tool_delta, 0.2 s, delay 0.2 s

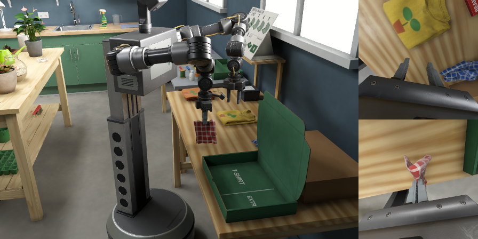R 111 701 1535, 0 100 0, 15 0 -99, 3. L 284 677 1748, 0 100 0, 85 0 -52, 45. Base. Camera 1658, -1 41 91, 100 2 0

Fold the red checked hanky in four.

R498496519500500500498 L500500500 B500500500
